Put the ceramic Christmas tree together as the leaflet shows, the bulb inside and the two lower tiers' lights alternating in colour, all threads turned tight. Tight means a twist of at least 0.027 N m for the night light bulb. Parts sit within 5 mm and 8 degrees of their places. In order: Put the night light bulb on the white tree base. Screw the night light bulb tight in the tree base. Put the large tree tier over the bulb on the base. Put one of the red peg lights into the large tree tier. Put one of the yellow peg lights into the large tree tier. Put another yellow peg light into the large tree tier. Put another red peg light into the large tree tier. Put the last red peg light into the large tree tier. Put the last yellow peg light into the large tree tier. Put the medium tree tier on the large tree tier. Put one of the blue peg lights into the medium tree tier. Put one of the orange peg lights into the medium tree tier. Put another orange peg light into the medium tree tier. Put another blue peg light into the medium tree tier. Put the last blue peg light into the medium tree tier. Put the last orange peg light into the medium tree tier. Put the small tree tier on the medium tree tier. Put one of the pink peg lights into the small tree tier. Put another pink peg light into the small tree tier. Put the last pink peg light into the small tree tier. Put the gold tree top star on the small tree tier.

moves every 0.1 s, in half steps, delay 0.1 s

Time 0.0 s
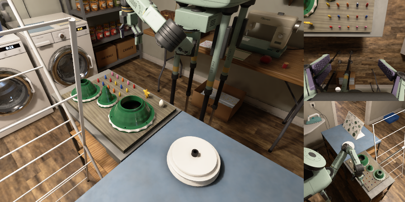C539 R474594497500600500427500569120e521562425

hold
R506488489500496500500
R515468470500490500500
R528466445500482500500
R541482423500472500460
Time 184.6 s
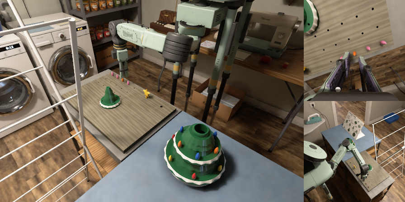C539 R464631472500600500459500591024e526566406

hold
hold
hold
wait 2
R500512500e500498500
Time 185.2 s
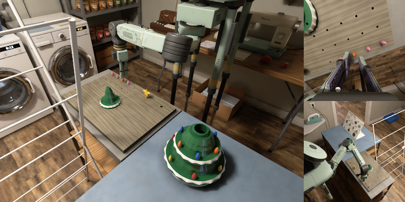C539 R464631472500600500459500591024e526566406

R500526500
R500530500
R500526500
R500516500
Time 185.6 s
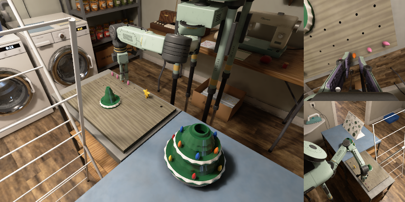C539 R464636472500600500459500591024e525567406

R500508500500500500482
R500504500
hold
hold
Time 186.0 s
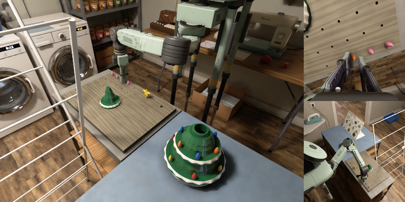C539 R464638472500600500459500591019e525568406

hold
hold
hold
R502478500
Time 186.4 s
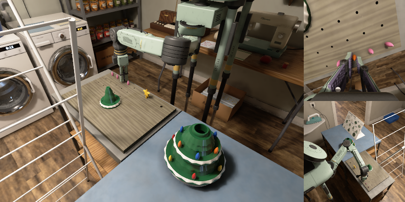C539 R464638472500600500459500591010e525568406

R505454495
R518438475500494500500
R535434452500486500500e572470491
R549438433500480500500e597474488
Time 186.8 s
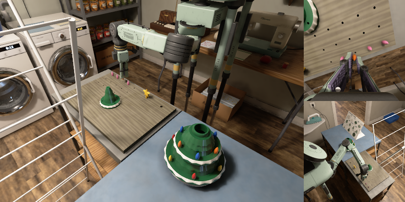C539 R465630470500600500458500591010e529566406

R560446423500476498500e609484489
R563454417500472498500e612494491
R563460415500468498500e611496499
R566464412498466498500e611498505
